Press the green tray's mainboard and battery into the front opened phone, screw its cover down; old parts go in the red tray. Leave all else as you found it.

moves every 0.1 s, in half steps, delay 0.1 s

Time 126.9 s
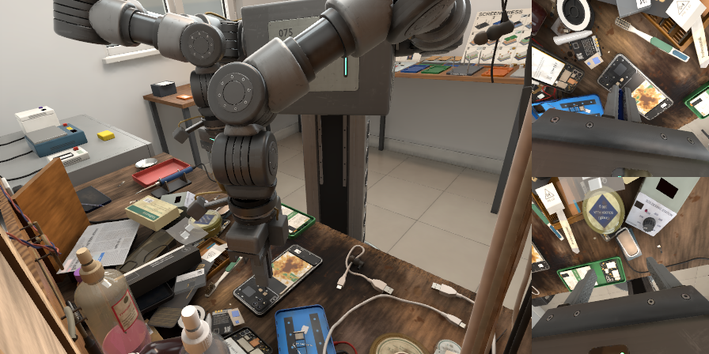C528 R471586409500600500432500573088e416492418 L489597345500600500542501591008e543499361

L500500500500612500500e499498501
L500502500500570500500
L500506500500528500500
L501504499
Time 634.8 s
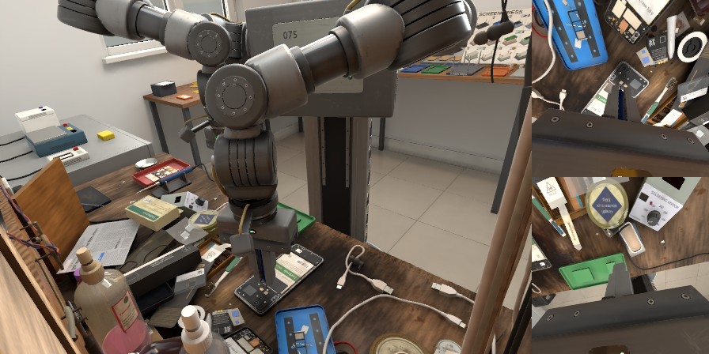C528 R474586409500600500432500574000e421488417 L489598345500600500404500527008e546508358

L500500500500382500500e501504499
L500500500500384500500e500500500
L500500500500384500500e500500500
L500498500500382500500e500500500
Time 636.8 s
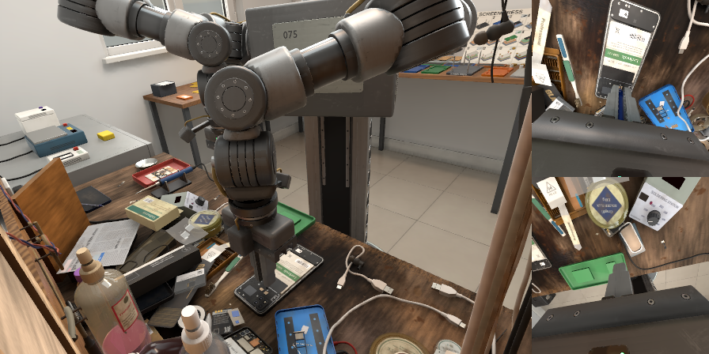C528 R474586409500600500432500574000e421488417 L489598345500600500571500429008e546509358

hold
hold
L500504500500508500500
L500504500500516500500
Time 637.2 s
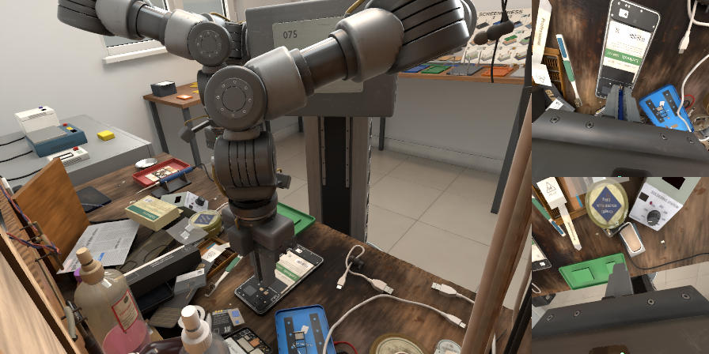C528 R474586409500600500432500574000e421488417 L489598345500600500571500429008e546509358

L500506500500520500500
L500506500500528500500
L500506500500558500500
L500506500500592500500e493478507
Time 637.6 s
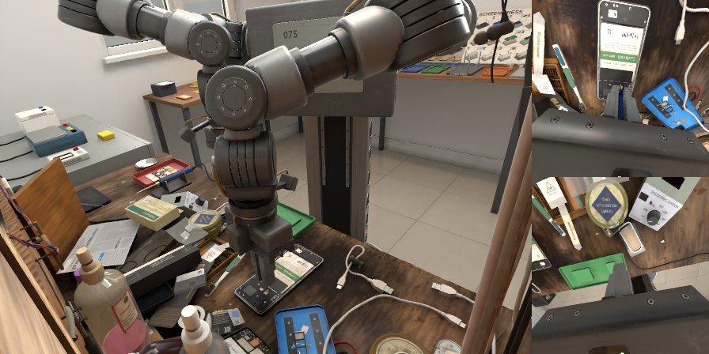C528 R474586409500600500432500574000e421488417 L489598345500600499557500417008e546509359

L500506500500608500500
L500506500500612500500
L500506500500612500500
L500506500500614500500
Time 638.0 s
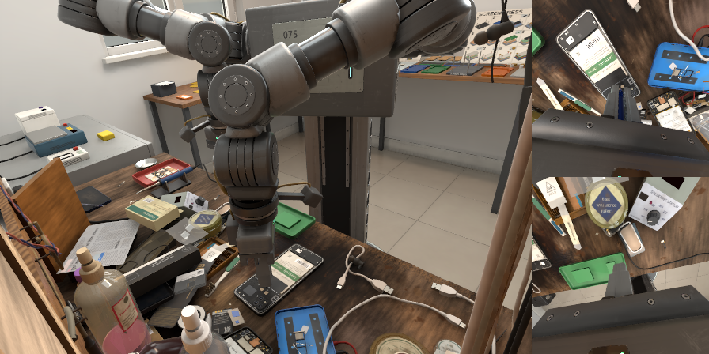C528 R474586409500600500432500574000e421488417 L489598345499600500485500401008e545504360

L500506500500612500500
L500506500500614500500e496494504
L500506500500612500500e497506500
L500506500500612500500e500502500
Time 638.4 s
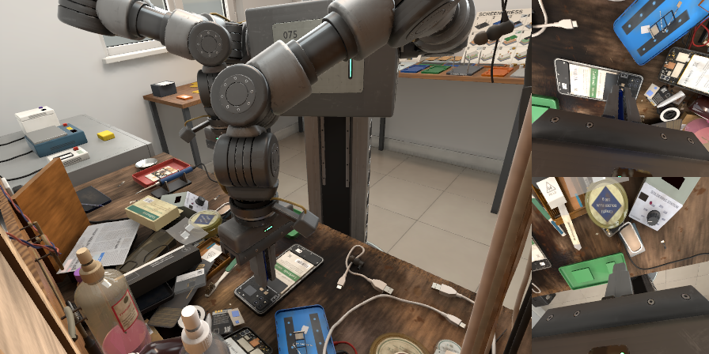C528 R474586409500600500432500574000e421488417 L489598345500600500414500449008e544500361

L501506501500612500500e497504500
L501506501500606500500e503506497
L501506501500570500500
hold
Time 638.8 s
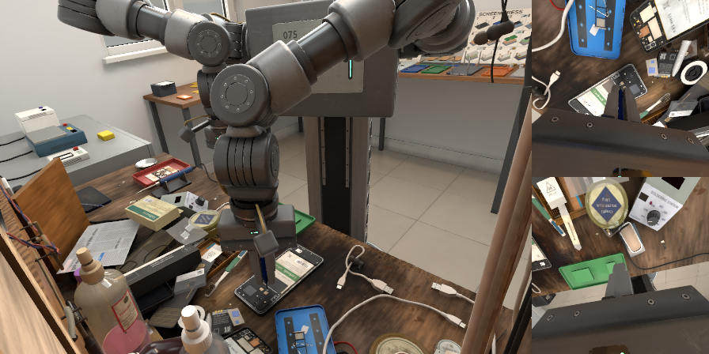C528 R474586409500600500432500574000e421488417 L489598345500600500401499511008e544500361

hold
hold
hold
L500506500500548500500e497506500
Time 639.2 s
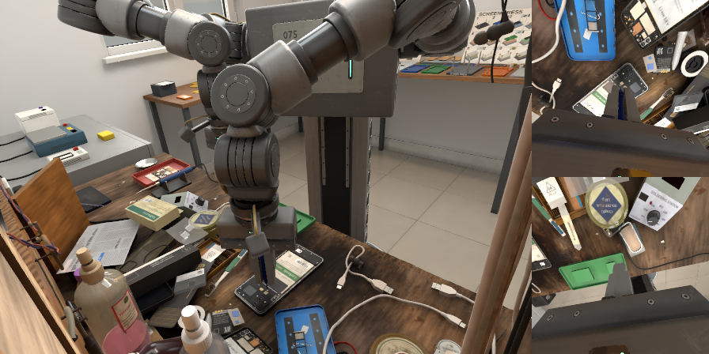C528 R474586409500600500432500574000e421488417 L489598345499600500401499517008e544500361

L501506501500594500500e496502502
L501506501500618500500e497504500
L501506501500620500500e497504500
L501506501501620499500e496506502
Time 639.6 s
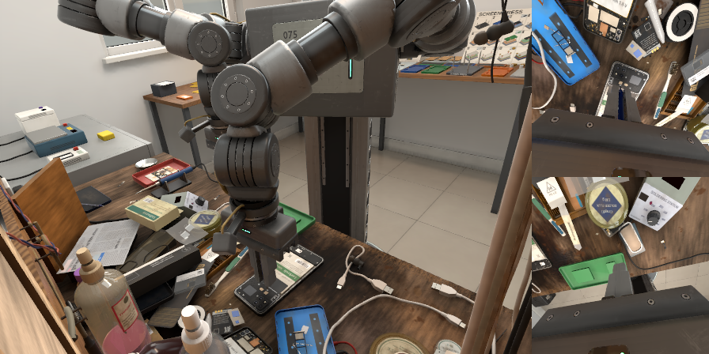C528 R474586409500600500432500574000e421488417 L489598345499600500430499571008e544500361

L501506501500620500500e493506502
L501506501500620500500e497504500
L501506501500620500500e497504500
L501506501500618500500e497504500
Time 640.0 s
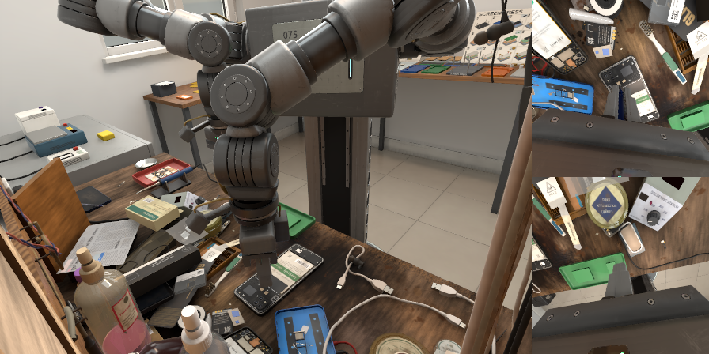C528 R474586409500600500432500574000e421488417 L489598345500600500507500600008e544500362

L501506501500620500500e497504500
L501506501501620499500e497506500
L501506501500614497500e496506502
L501506501500574500500
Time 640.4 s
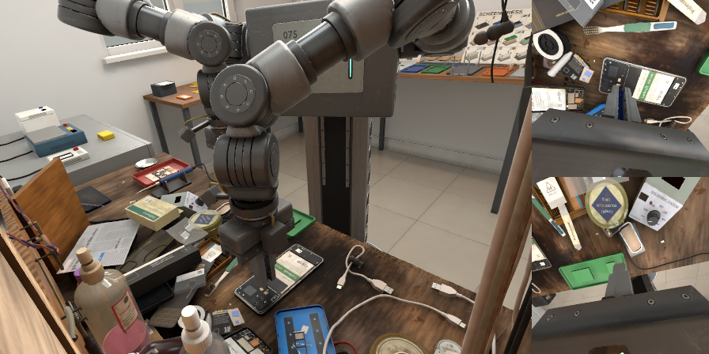C528 R474586409500600500432500574000e421488417 L489598345500600500584500554008e543500362

L501506501500530500500
hold
hold
hold
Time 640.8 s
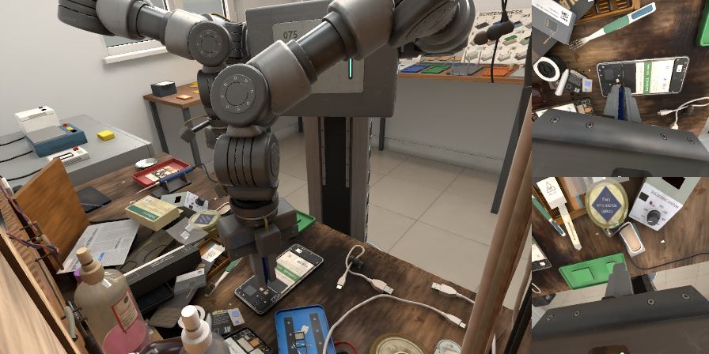C528 R474586409500600500432500574000e421488417 L489598345500600500590501543008e544500362

hold
L501502501
L500498500501492499500
L500496500501454499500
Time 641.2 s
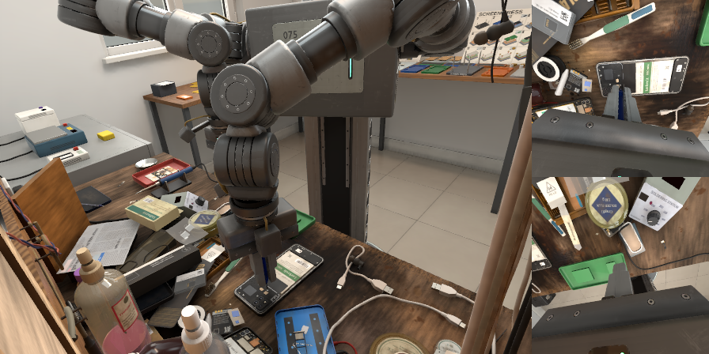C528 R474586409500600500432500574000e421488417 L489598345500600500590500543008e544500362

L500496500500410500500
L500498500500386500500
L500500500500382500500
L501500501500382500500
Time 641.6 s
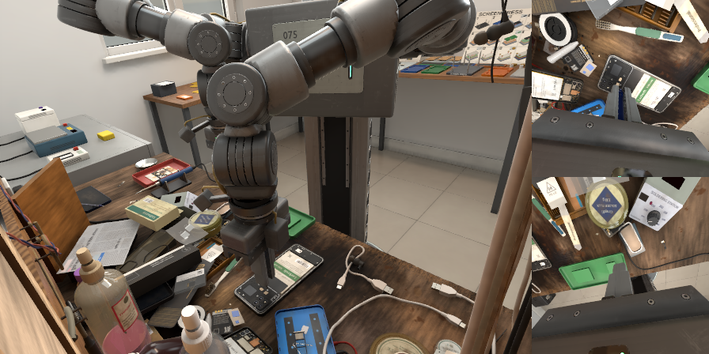C528 R474586409500600500432500574000e421488417 L489598345500600500539500592008e545505360

L500500500500380500500
L500500500500382500500e499510499
L500500500500382500500e500500500
L501500501499382499500
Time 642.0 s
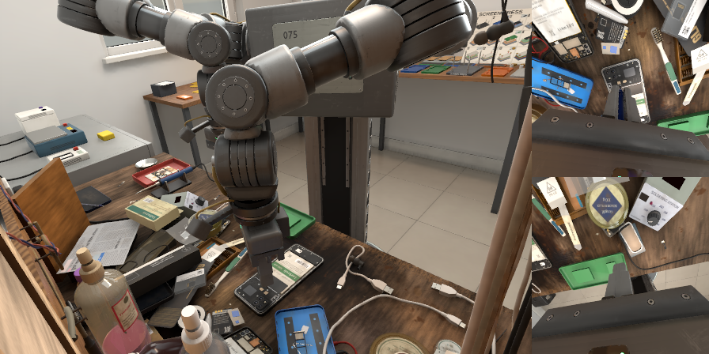C528 R474586409500600500432500574000e421488417 L489598345500600500457500590008e546508359

L500500503500382500500e501504499
L500500500500382500500e500500500
L499498499500382500500e499496501
L500500500500380500500e500500500
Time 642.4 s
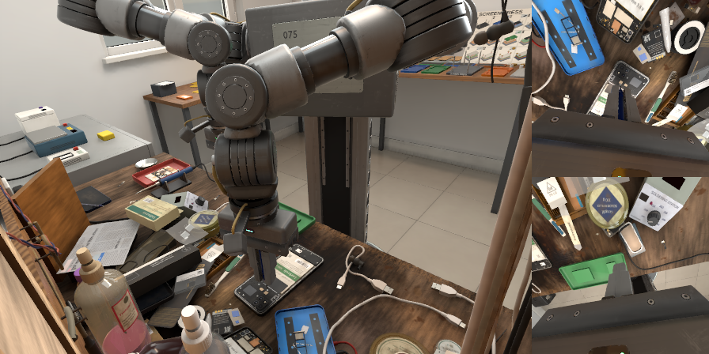C528 R474586409500600500432500574000e421488417 L489598345500600500407500538008e546508358

L500500500500382500500e499494501
L500500500500382500500e500500500
L500500500500382500500e500502500
L500500500500382500500e500500500
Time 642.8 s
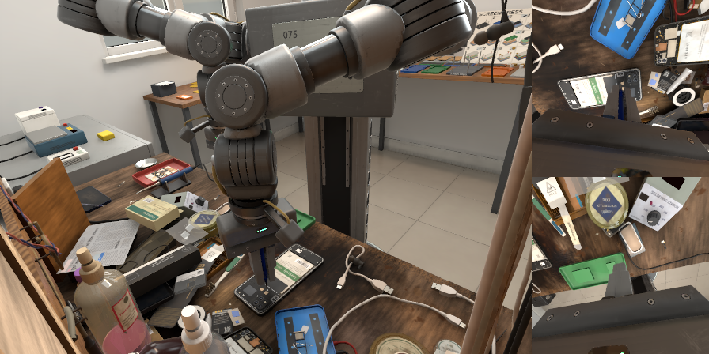C528 R474586409500600500432500574000e421488417 L489598345500600500415500447008e546508358

L501500499500380500500e500500500
L500500500500380500500e500500500
L501500501500382500500e500500500
L500498500500384500500e500502500
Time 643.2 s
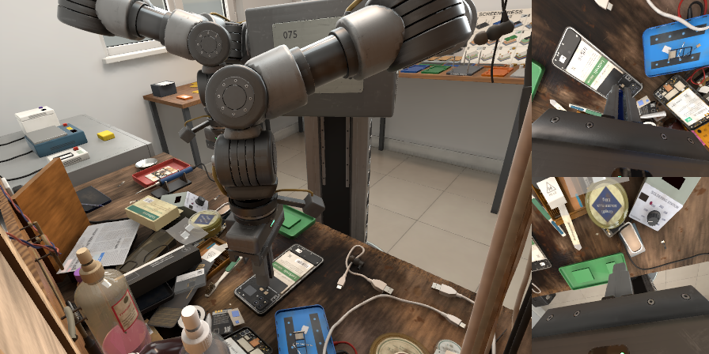C528 R474586409500600500432500574000e421488417 L489598345500600500474500404008e546508358

L500498500500382500500e500502500
L500500500500380500500e499498501
L500500500500390500500
L500504500500428500500e501506499
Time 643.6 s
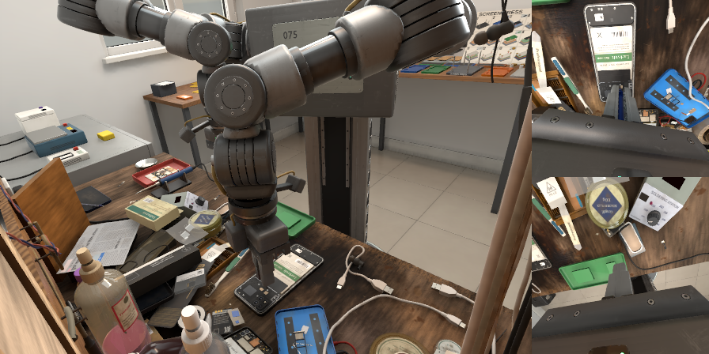C528 R474586409500600500432500574000e421488417 L489598345500600499554499416008e546508359

L501506501501470501500
L501504501
hold
hold
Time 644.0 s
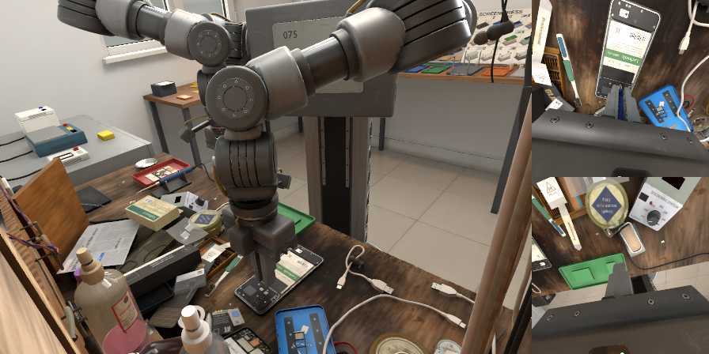C528 R474586409500600500432500574000e421488417 L489598345500600500571500430008e546509358

L500504500500508500500
L500504500500518500500
L500504500500524500500
L500506500500530500500
L500506500500558500500
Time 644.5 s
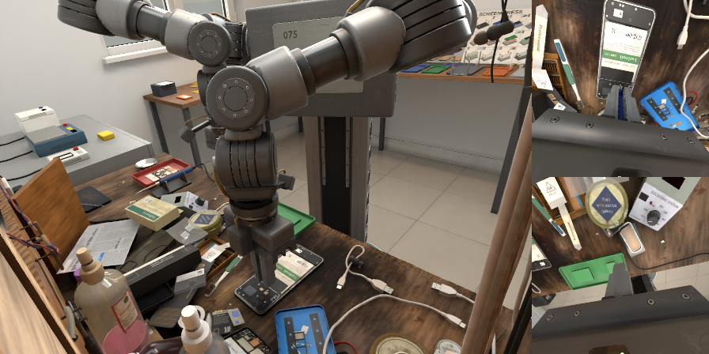C528 R474586409500600500432500574000e421488417 L489598345500600500564500423008e546509358

L500506500500590500500
L500506500500610500500e491474510
L500506500500614500500
L500506500499614499500
